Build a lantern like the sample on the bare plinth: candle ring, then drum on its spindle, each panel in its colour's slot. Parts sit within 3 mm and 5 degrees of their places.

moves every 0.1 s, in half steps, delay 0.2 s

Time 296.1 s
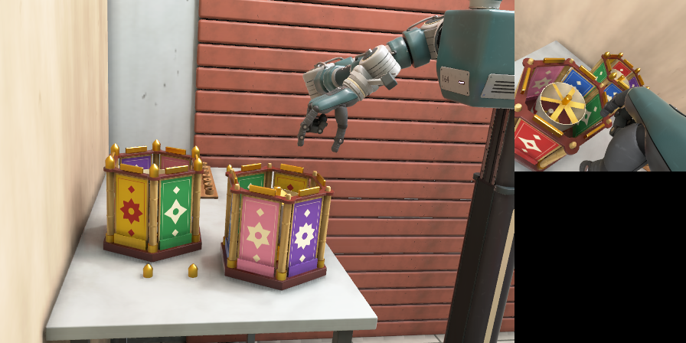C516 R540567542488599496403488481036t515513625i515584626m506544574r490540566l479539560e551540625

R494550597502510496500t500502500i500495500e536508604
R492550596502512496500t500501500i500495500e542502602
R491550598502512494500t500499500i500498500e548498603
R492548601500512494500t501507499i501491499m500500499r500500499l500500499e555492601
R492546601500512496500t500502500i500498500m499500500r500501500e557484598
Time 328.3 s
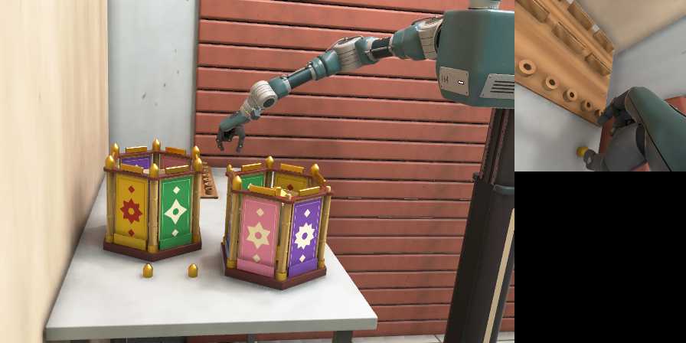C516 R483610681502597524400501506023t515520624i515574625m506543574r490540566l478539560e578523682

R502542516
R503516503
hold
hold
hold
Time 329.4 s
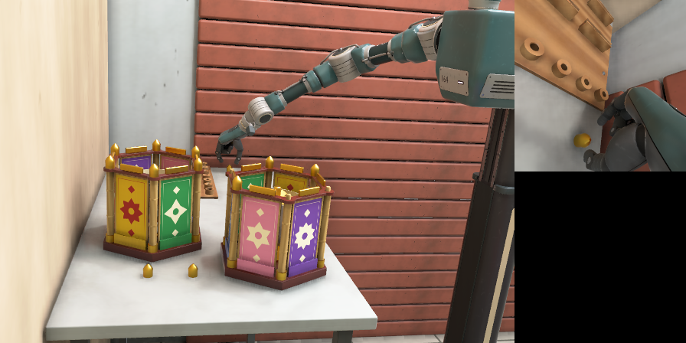C516 R482621689503597526401500512023t515520624i515574625m506543574r490540566l479539560e575528678

R505522498500502500500t500504500i500496500
R505528498
R504524500t500503500i500496500
R504520500t500503500i500496500
R505514498i500496500
R503506497t500503500i500496500
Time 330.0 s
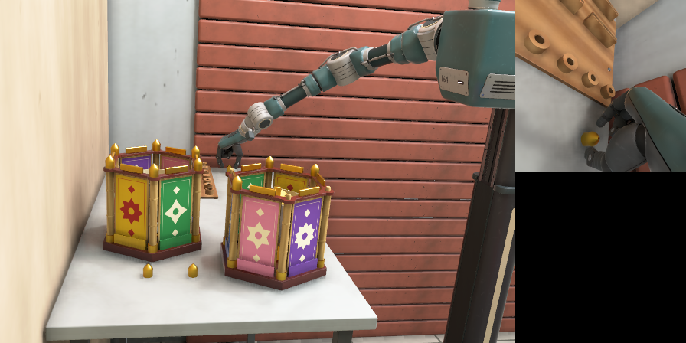C516 R483627690504597526401500513016t515525624i515569625m506543574r490540566l478539560e574532675

Rt500503500i500496500
Rt500503500i500496500
R503498497t499503500i500495500
Rt499503500i500495500
R503494497t500503500i501494500
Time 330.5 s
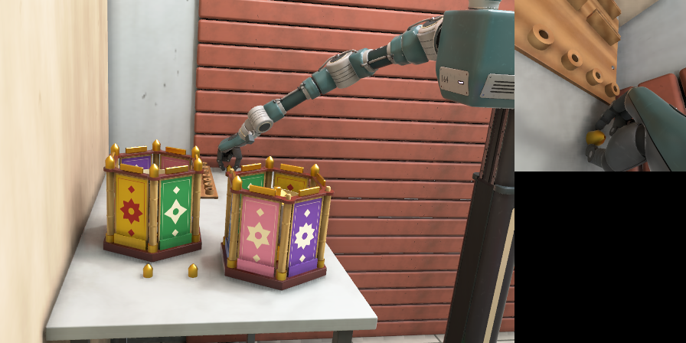C516 R483628690503597526401500513010t515529624i515565626m506543574r490540566l479539560e574533675

R505490498t500504500i501494500
R503480497t500502500i500496499
R504458491t501508498i501492497m500500498r500500499l500500499
R504434480t501513496i502487495m500500497r500500497l501500497
R504420454t501515495i502487495m500500497
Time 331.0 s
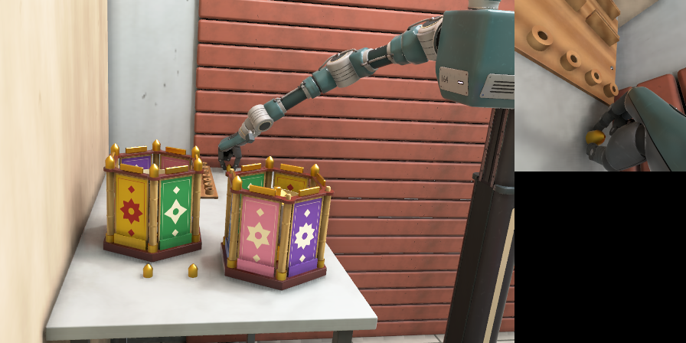C516 R483626689504597526401500513007t515530625i515561626m506543574r490540566l478539560e575530677

R503420430t501516495i502486495m500500497r500500497l501501497e509462519
R503430410500500500500m500500497r500500497l501500498e499470508
R504442402t502515496m500500497l500500498e491478501
R503450395m500500497r500500497l500500498
R504454393
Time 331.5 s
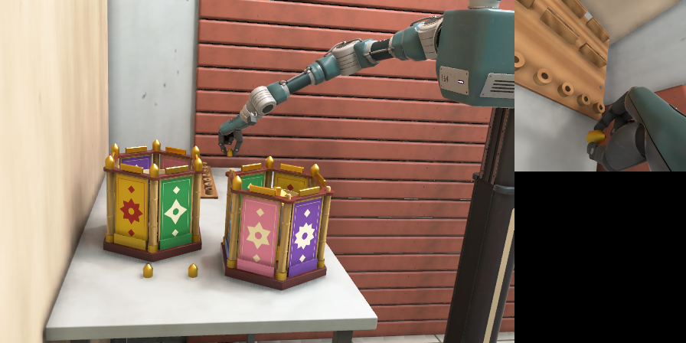C516 R483607674503597526401500513006t515531624i516560625m506544570r490540561l479540556e577522682

R505458391m500500497r500501497l500501498
R505462391
R505462391m500500497l500501498
R505464391r499501499l500501498
R505464389e462500462
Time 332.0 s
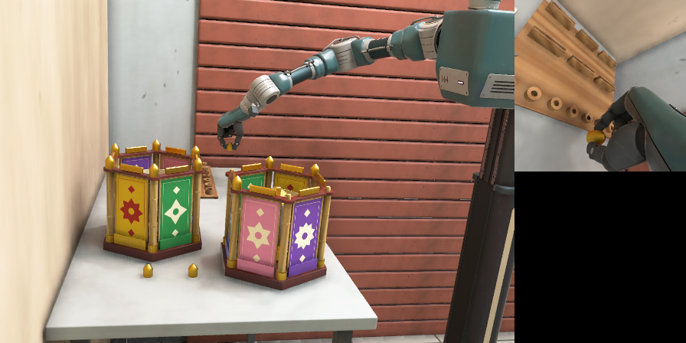C516 R484596645503597526401500513006t515531624i516560625m506544565r491541558l479541553e571522677

R507466390m500501498r499501499e458498456
R505464389e457500452
R507466390e457502447
R507462390r500502499e457500443
R509462391e458500439
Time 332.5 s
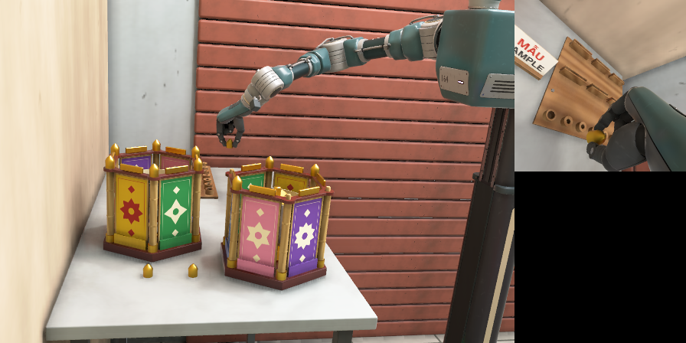C516 R485588620503597526401500513006t515531624i516560625m506545563r490542556l478542551e561522665

R509460391e459498433
R510460394e460496429
R510460394e462492425
R510460394
R511460392
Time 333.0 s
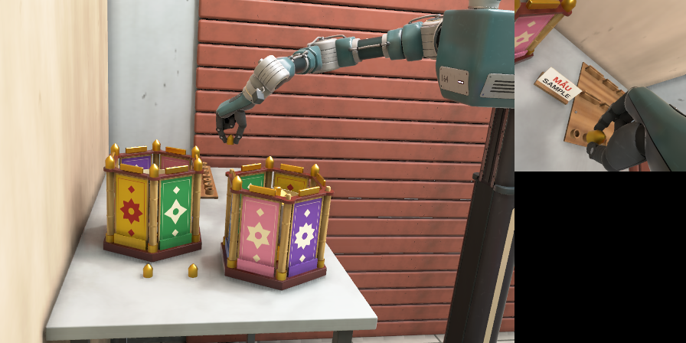C516 R487578593503596526401500513006t515531624i516560625m506545562r490543556l478542551e550521648

R511460392
R511464392
R511466392e480482407
R512470390
R510474389
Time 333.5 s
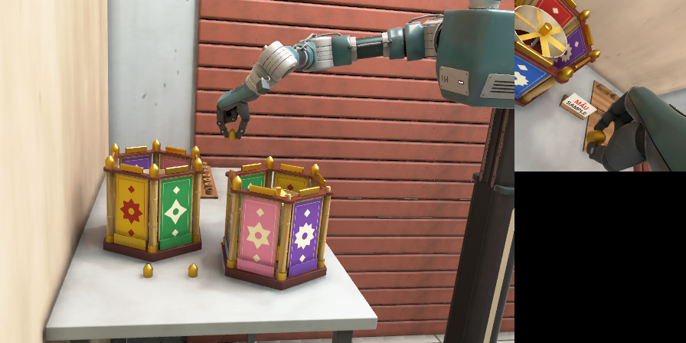C516 R490568563504596526401500513006t515531624i516560625m506545562r490543556l478542551e544519625

R511486387
R509498386
R506518392
R506534403
R503544430e525512419
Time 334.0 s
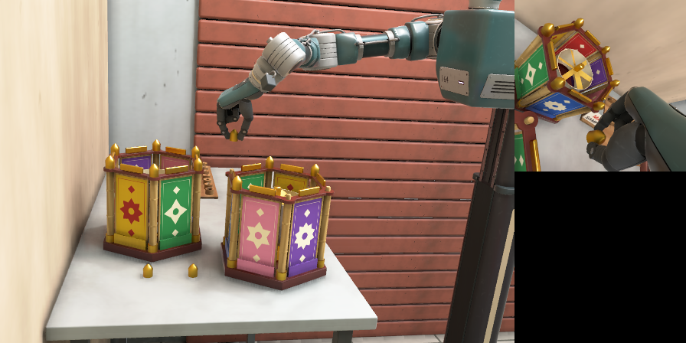C516 R492566537504596526401500513006t515531624i516560625m506545562r490543556l478542551e545517597

R503544458e521514446
R501528483e513510475
R502512496
hold
R503500503499500502500
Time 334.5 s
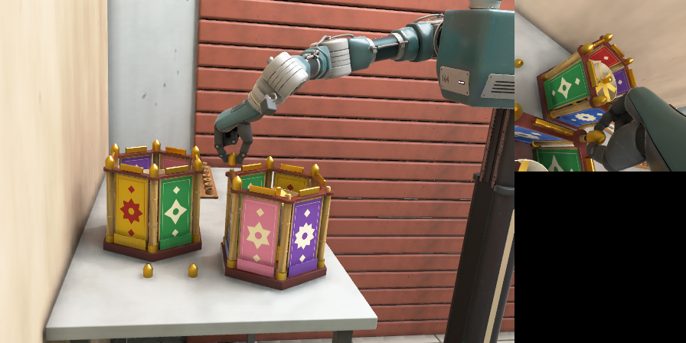C516 R492575524503596526401500513006t515531624i516560625m506545562r490543556l478542551e549520585

hold
hold
hold
R503498499
R502500501501500498500
R500504500503500497500
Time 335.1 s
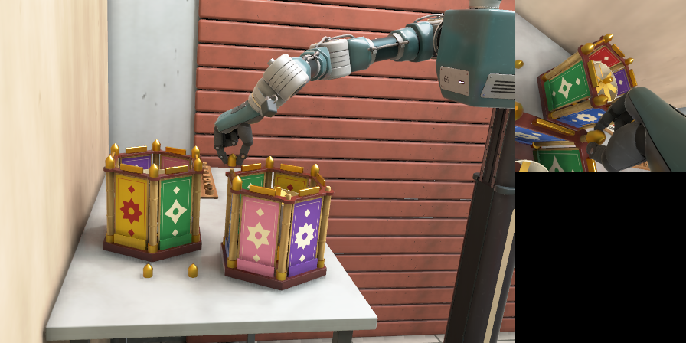C516 R492575524503597526401500513006t515531624i516560625m506545562r490543556l478542551e549520586

R500510500504500495500
R503512499
R504512500
R504510502
R502510501
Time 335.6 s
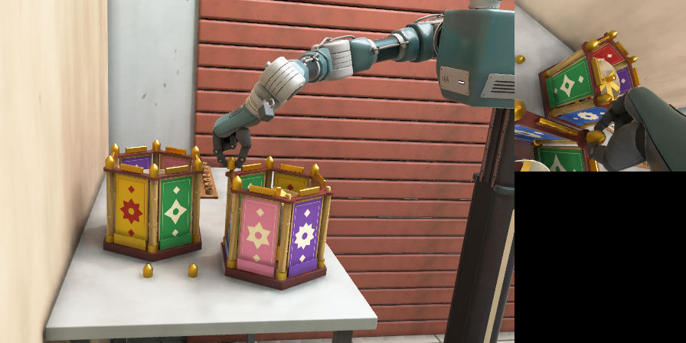C516 R492577524505596528401502513006t515531624i516560625m506545562r490543556l478542551e550521583

R502510501
R503508499
hold
hold
Rt502516495i502487496
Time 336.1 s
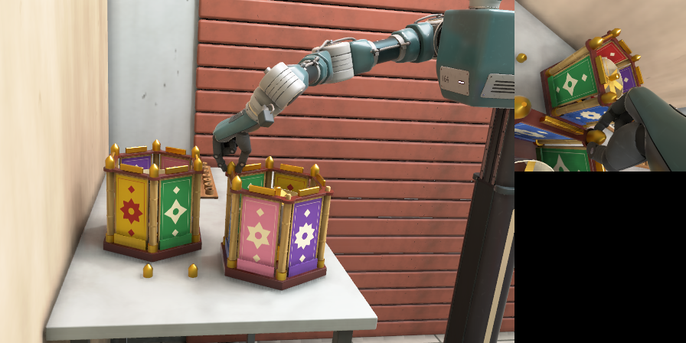C516 R492579524505596528401502512006t515531624i516560625m506545562r490543556l478542551e550522583

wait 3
Rt501511497i502489497
R502498501t500504499i500496499
Rt500499500i500501500
R502496501t500499500i500501500
Rt500498500i500502500
R504492502t500498500i499502500
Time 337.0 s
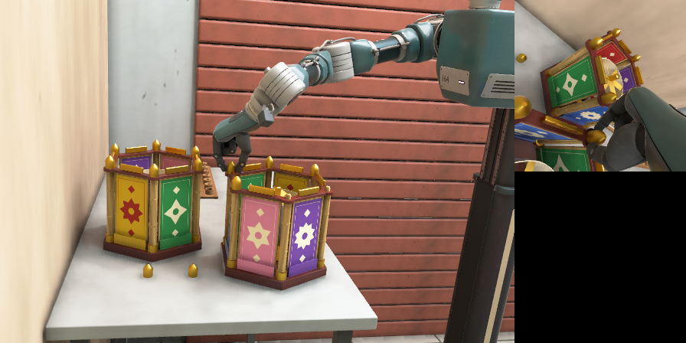C516 R492579524505596528401502513009t515530624i515562626m506545562r490543556l478542551e550522583

R504474502t500496500i499505500m500500502r500499501l500499501
R504454502r500500503l501498503
R504436502m500500505r500499504l501498505
R504432502t501500500m500497506r500497505
R502454501t500501500m500499507r500498506
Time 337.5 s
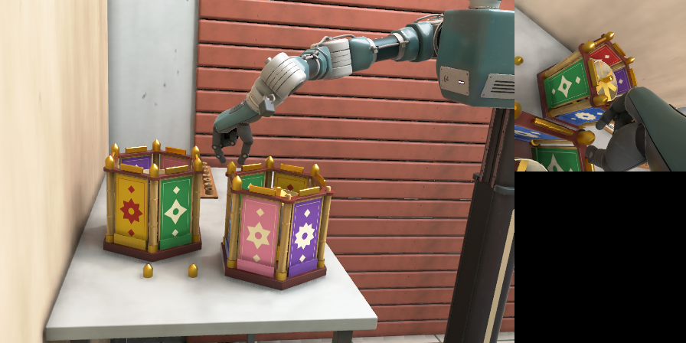C516 R492569524505596528401502513015t515526624i515568626m506544566r490542559l479539555e549519585

R503482499m500500505r500500503l500500502
R503498499m500501504r500501503
Rr500500502l500500502
Rm500500502
Rl500500502
R504500502r500499501
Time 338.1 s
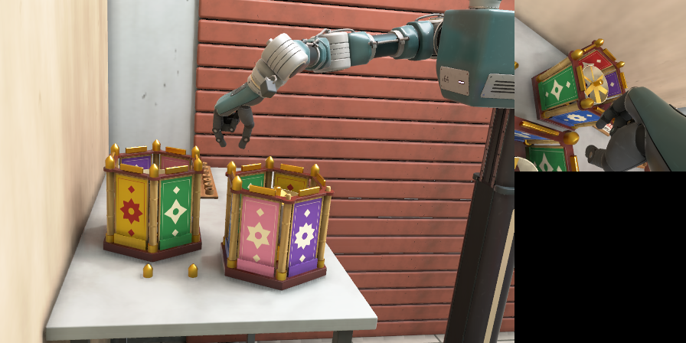C516 R492565524505596528401502513014t515527624i515568626m507543574r490541565l478539558e548516585

R503500503
hold
hold
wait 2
B504498505
B510495513
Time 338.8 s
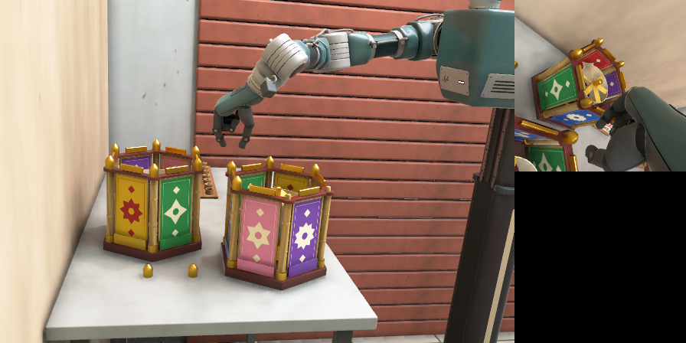C516 R492565525505596528401502513014t515527624i515568626m507543574r490540566l478539559e548516585

B517492524
B524489534
B531486543
B537484550
B542482557
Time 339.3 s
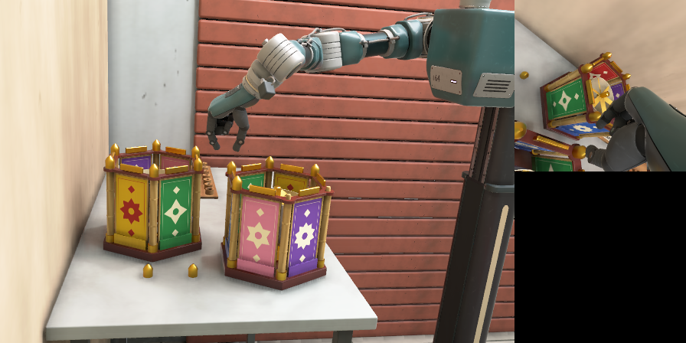C516 R487566511502596528400502502014t515527624i515568626m507543574r490540566l478539559e538516579

B547481564
B550480569
B553479572
B554478574
B555478575
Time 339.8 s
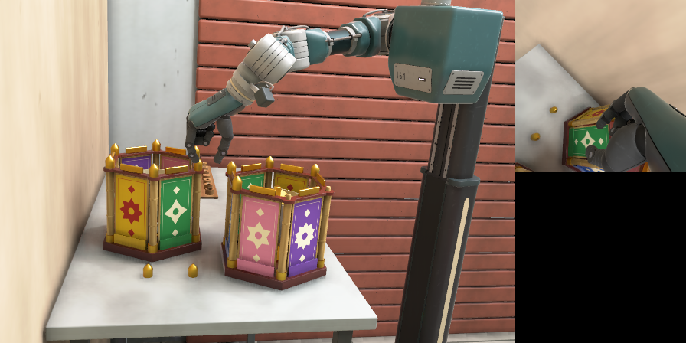C516 R480566479496596528402502478014t515527624i515568626m507543574r490540566l478539559e515516558

B554479575
B553479572
B550480569
B547481564
B542483558
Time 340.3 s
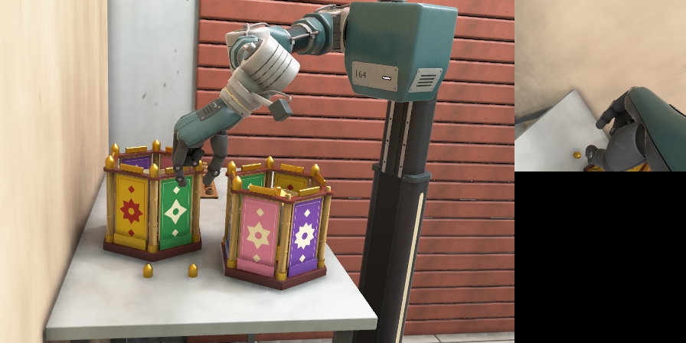C516 R481566447489596526410502456014t515527624i515568626m507543574r490540566l478539559e495516529

B537484551
B531486543
B525489535
B518492525
B510495515
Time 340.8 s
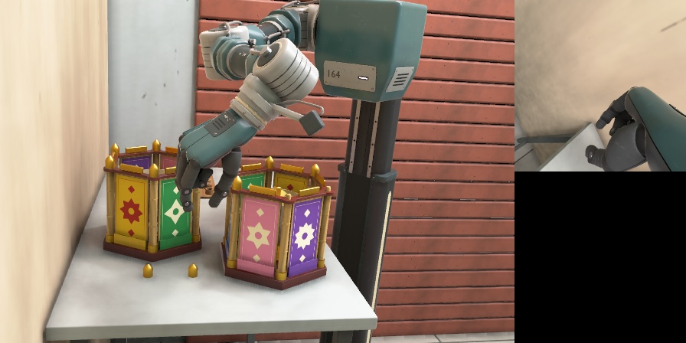C516 R487566423485596524420502440014t515527624i515568626m507543574r490540566l478539559e487516507

hold
hold
hold
hold
hold
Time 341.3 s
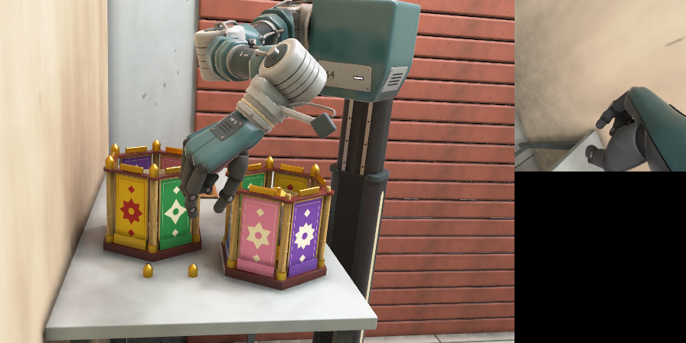C516 R489565421484596523421502439014t515527624i515568626m507543574r490540566l478539559e486516504

R498480514502486496500t500497500i500502499e469486513
R498460530503472493500t500494500i500505499e435468531
R495460548504464491500
R496476557506462490500
R496490557506462490500
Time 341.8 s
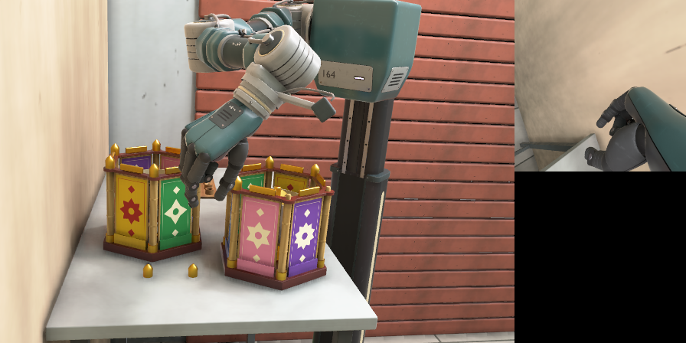C516 R488560427484596523434506425022t515521624i515572625m507543574r490540566l478539559e475512509

R496500555506462490500
R499508554506462490500
R499512549504462491500
R498516545504462491500
R499522543506464492500
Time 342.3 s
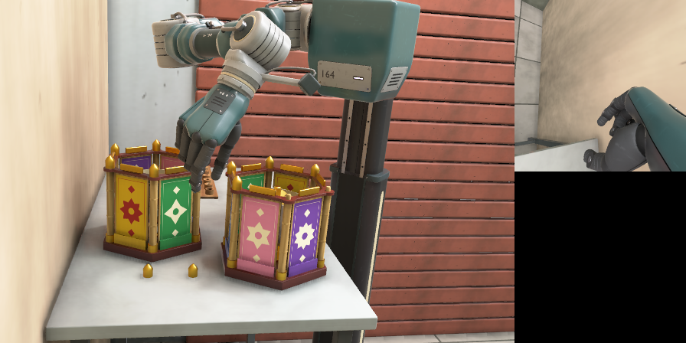C516 R487560439484596522460514409022t515521624i515573625m507543574r490540566l478539559e459514522

R498524540506464490500
R499524539506464490500
R499526539505462489500
R500526537504462491500
R499528534504464491500
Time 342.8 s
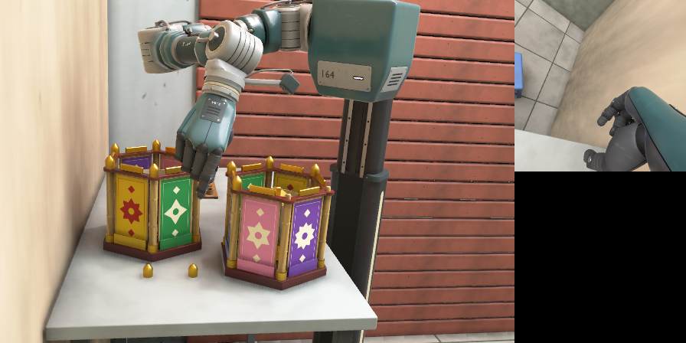C516 R485566450486597521493520402022t515521624i515573625m507543574r490540566l478539559e451519535

R499528532506464492500
R499528532506462490500
R499528532506462490500
R498528532504464491500
R498530532504464491500
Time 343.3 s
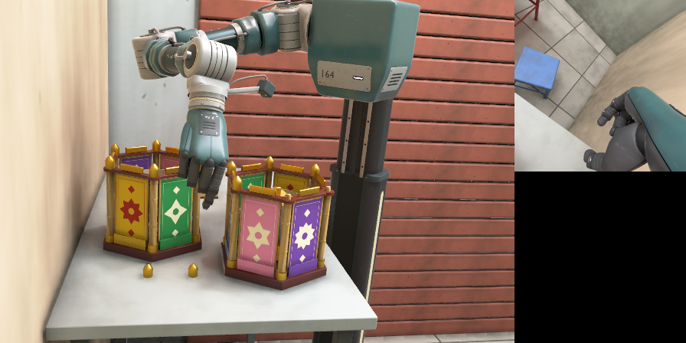C516 R484574459487597521530524408022t515521624i515573625m507543574r490540566l478539559e446523544

R498530532504462491500
R500530530506462490500
R498530530506464490500
R498530530506464492500
R498530530504462491500
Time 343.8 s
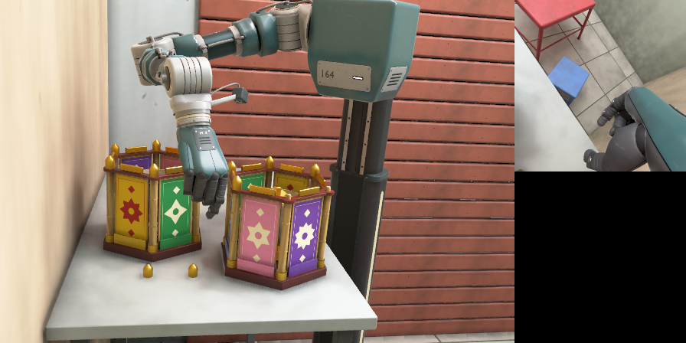C516 R483581466488597521558524422022t515521624i515573625m507543574r490540566l478539559e445527550

R498530530504462491500
R497532529506462492500
R498532532506462492500
R498532530506464490500
R496532531506464492500e505510498
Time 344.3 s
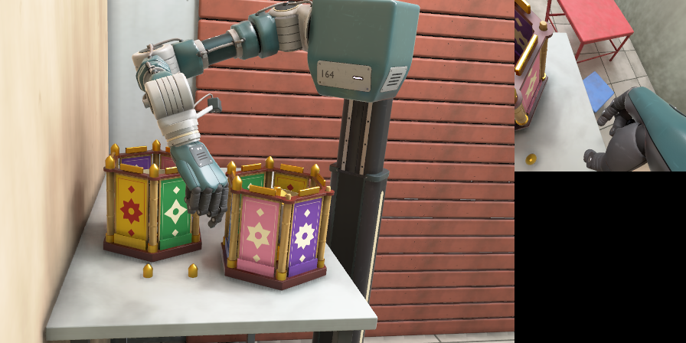C516 R482590474489597521584520449022t515521624i515573625m507543574r490540566l478539559e446531552

R496532531506462492500e506508496
R496532531504462491500
R498534530505462489500
R496536531506462492500
R496536531506462492500
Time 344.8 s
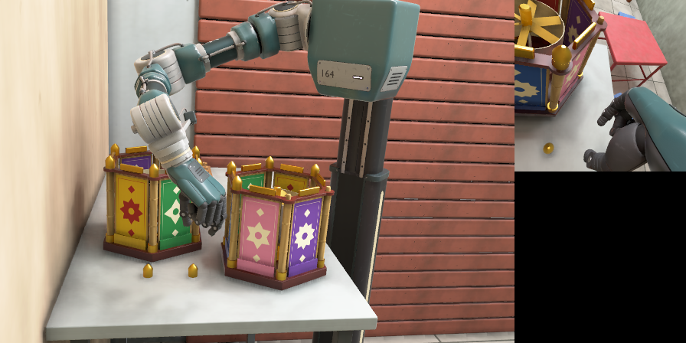C516 R480599482491597522597514480022t515521624i515573625m507543574r490540566l478539559e447535552

R495536533506464492500
R495540533506464492500
R493542532506462492500
R494544530506462492500
R495548526504462491500
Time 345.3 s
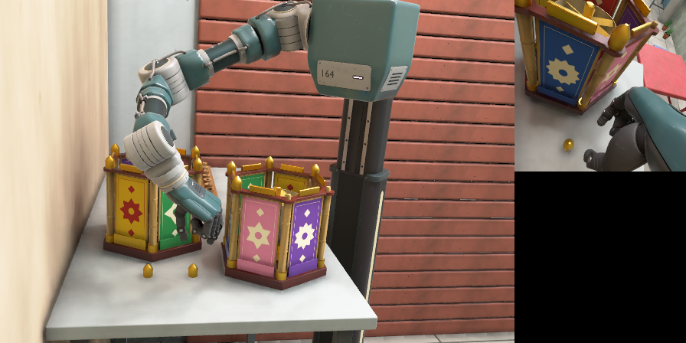C516 R478609490491597523599506514022t515521624i515573625m507543574r490540566l478539559e450539549

R497554523504464491500e521512472
R497552518505466493500e521508465
R498534510503478497500
hold
hold
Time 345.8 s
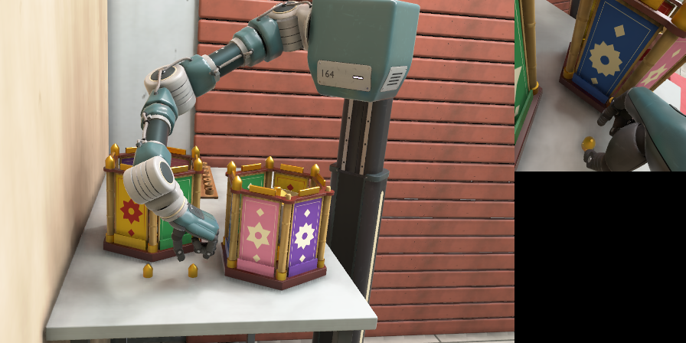C516 R477621494491597524592499539022t515521624i515573625m507543574r490540566l478539559e455542543

hold
hold
hold
R503498497
hold
R504500500
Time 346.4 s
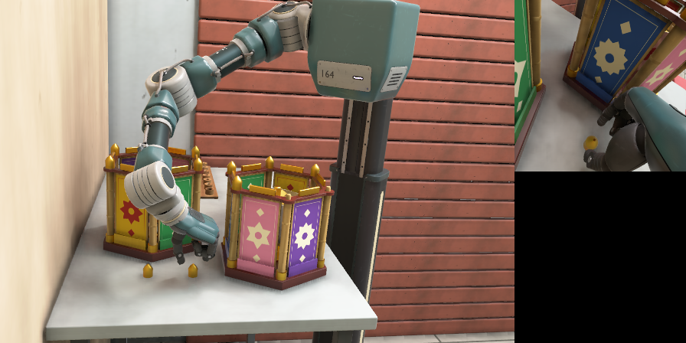C516 R477621494491597524592499539022t515521624i515573625m507543574r490540566l478539559e455542543

R504500502
hold
R502500501t500504500i500498500
R502510501t500506500i500496500
R504522502
R504528502t500505500i500496500
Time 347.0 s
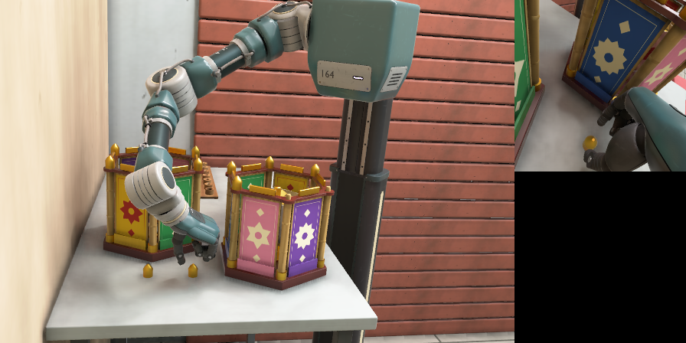C516 R477621494491597524592499539019t515524624i515571625m507543574r490540566l478539559e456543543

R502526501t500504500i500496500
R502522501t500504500i500496500
R502516501t500504500i500496500
Rt500504500i500496500
Rt500504500i501496500
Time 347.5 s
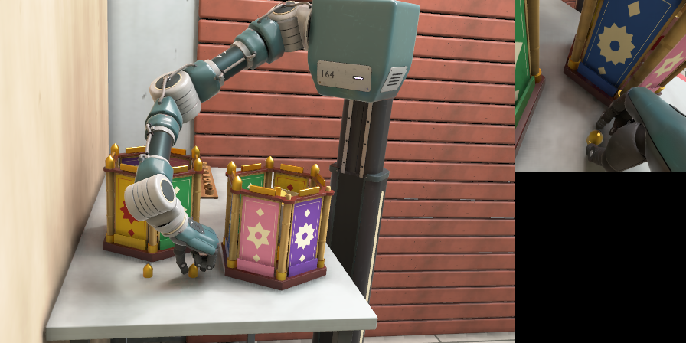C516 R477627494491597524592499539010t515530624i515566625m507543574r490540566l478539559e458546541

Rt500504500i501496500
R504500502t500503500i499500500
Rt500506498i500495498r500500499
R504496502t500511496i501490497m500500497r500500497l501500498
R504492502t501515495i503486496
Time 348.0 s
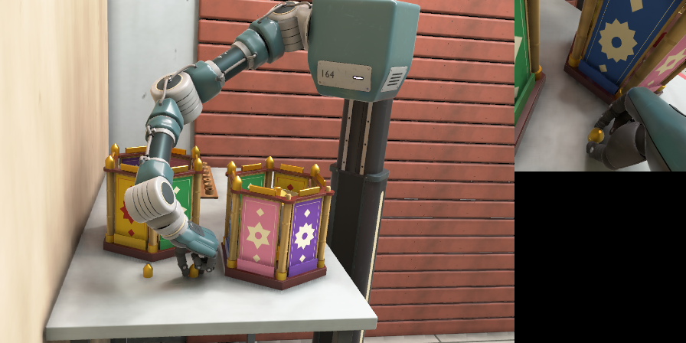C516 R477628494491597524592500539006t516532625i515563625m507543574r490540566l478539559e458546541

R502482501500502500500t501511497i502489497m500500497r500500497l501501497
R503458493500506500500t501506498i501493498m500500497r500500497
R505434483500510500500t500504499i500495499m500500497r500500497l500500498
R513414469500514500500m500500497r500500497l500500498e482464497
R518404462500518500500t500506499m500500497l500500498e482460490
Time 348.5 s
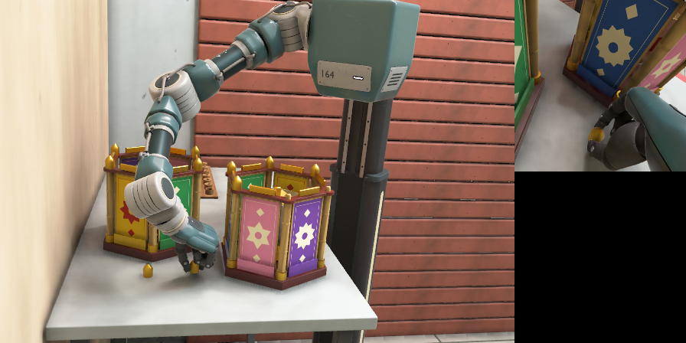C516 R477622493491597524593499536005t515533624i516562625m507543570r490540562l479540556e456543543

R526398459500522500500m500500497r500501498l500501498e485460489
R533398464500524500500e485466494
R542400472500526500500e485470500
R550402480500526500500t501505498m500501499r500501499e485470500
R560406491501526498500t501506498i500494498l500500499e484472508
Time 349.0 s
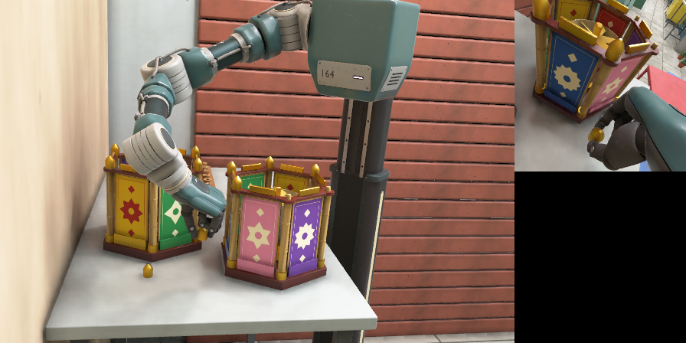C516 R484595483496597525599500517005t515533625i516563626m507543566r490541559l478541553e451533542

R570412499501528498500t501505498r499501499
R578418511500528500500t501506498i501494498
R583426520500528500500
R589436526501528498500t501507498i501494498r500501500
R593444532501528498500t501508498i501492498m500500499r500501499l500501499
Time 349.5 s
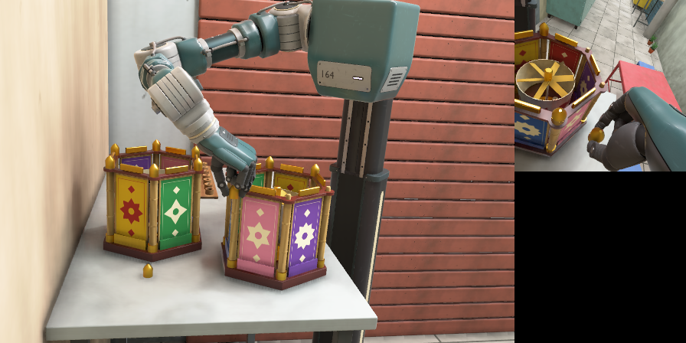C516 R500575483501597525600500496006t516533624i515562625m507544565r490542558l478541552e447528546

R597458538500528500500t501510497i501490497e489486515
R599472544500528500500t501511497i502489497m500500498
R600490551501526498500t501512496i502488496r500501499
R599504553501524498500t501513496i502487496
R593524552501522498500
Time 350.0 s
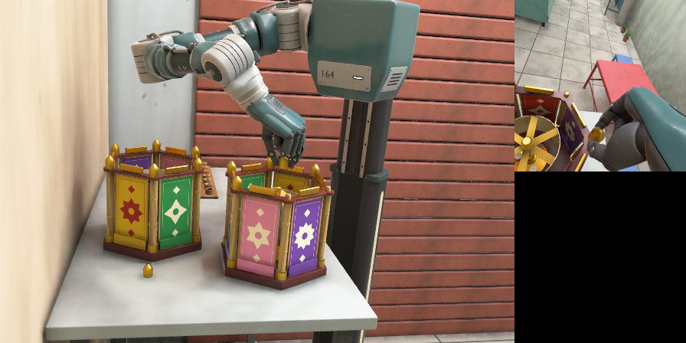C516 R526564494508597524595500470005t516533624i516562625m507545563r490543557l478542552e445526548

R585540546501520498500t501511497i502489497
R561548535500516500500t501512496i502488496
R536544522500512500500t501513496i502487496
R517528511
R507512505t501508498i501491498m500501500r500500499l501500499
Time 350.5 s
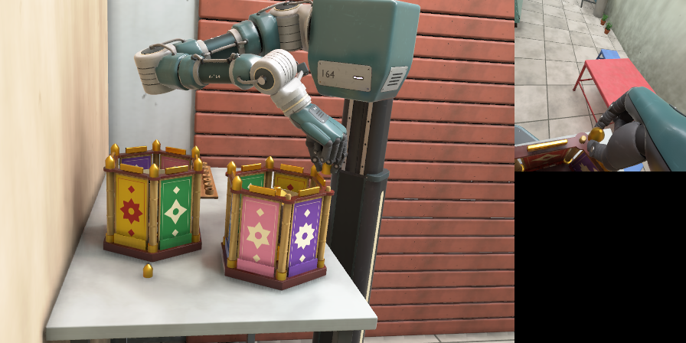C516 R543572504512597523590500456005t516534624i516562625m507544563r490543556l478542551e448533548

Rt501504499i501495499l501500500
R503500499m500500501r500500501
Rt500505499m500499502r500499501l500499501
Rr500499501
R502502501498500499500
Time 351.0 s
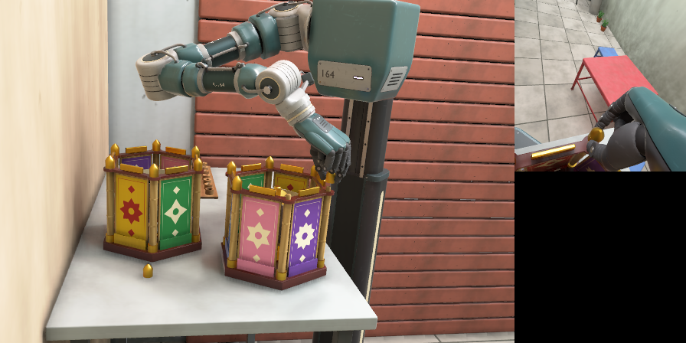C516 R544574505512597523589499454006t516533624i516562625m507545563r490543556l478542551e448534549

R498506499496500500500
R498508499
R500510500
R502510501
R502512501
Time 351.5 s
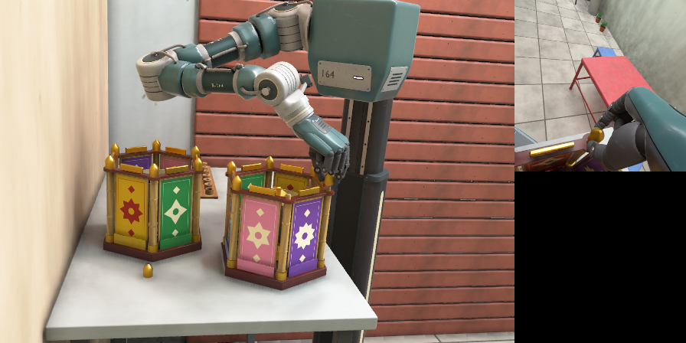C516 R543576505513597521589498454006t516533624i516562625m507544564r490542557l478541552e448534550

R502512501
R503512499
R503510499
R504510500
R504508502
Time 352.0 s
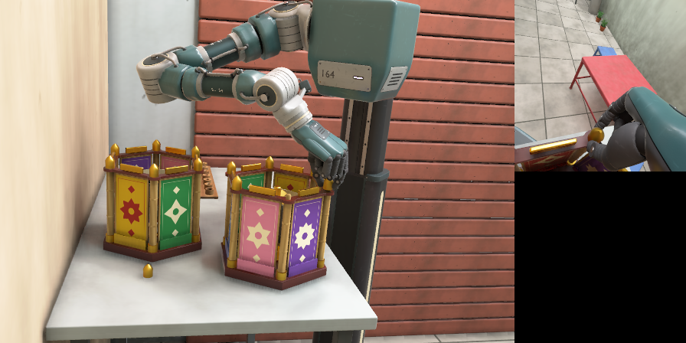C516 R543578505513597521589498455006t516533624i516562625m507544564r490542557l478541552e448536551

hold
Rt501506498r500500501l501500501
Rt501508498i501493498r500501500l501500500
Rt501509497i501491497m500501499r500501499
Rt500504499i500496499r500500499
R502500501t500499500i500501500m500499500r500499500l499500500
